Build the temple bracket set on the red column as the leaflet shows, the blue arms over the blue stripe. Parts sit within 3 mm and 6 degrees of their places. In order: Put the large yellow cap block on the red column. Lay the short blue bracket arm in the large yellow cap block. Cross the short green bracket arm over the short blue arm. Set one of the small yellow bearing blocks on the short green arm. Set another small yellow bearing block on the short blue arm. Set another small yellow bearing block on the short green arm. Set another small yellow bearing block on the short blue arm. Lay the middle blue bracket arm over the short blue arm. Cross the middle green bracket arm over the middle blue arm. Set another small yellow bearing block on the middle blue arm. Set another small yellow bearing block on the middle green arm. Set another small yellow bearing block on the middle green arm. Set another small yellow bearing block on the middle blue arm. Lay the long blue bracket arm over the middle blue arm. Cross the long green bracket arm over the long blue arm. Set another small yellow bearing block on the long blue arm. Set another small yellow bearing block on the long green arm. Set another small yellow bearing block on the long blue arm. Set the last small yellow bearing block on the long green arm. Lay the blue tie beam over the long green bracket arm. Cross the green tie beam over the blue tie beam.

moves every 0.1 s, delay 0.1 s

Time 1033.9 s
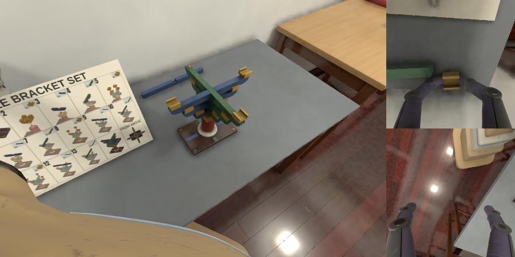C555 R615571270500600500418500558126t500426646i500574647e626496218 L347647359491599512420500439025t500522646i500480646e385550311 E523554

L501496499
L501495498
L501493498
L500485499
L500474499
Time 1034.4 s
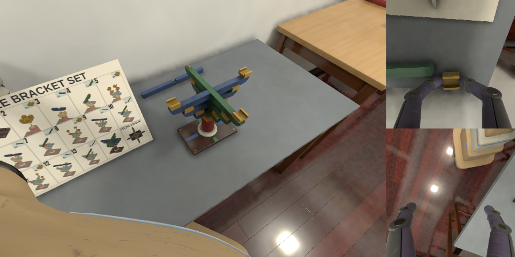C555 R615571270500600500418500558126t500426646i500574647e626496218 L347645359491599512420500439025t500522645i500481646e384548310 E523554

L503461501
L507451503500502500500
L514446508500505500500
L524448514500510500500
L533455521499514500500
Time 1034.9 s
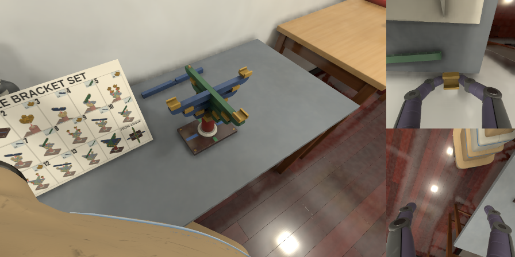C555 R615571270500600500418500558126t500426646i500574647e626496218 L350625361491599513418500442025t500522645i500481646e380538307 E523554

L540461527499516500500
L544468529499516500500
L547472530500518500500
L547476528500518500500
L549477527500519500500
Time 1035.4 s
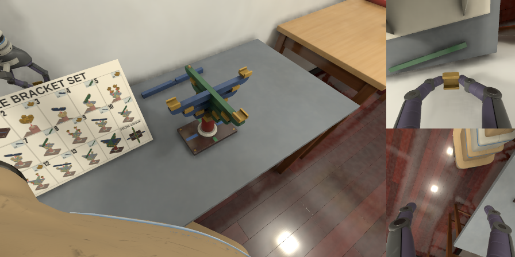C555 R615571270500600500418500558126t500426646i500574647e626496218 L372606377495599514404500470025t500522645i500481646e391528318 E523554

L551477525500520500500
L551478522500521500500e539487521
L551479519500521500500e538488518
L553478517500521499500
L554479513500521499500
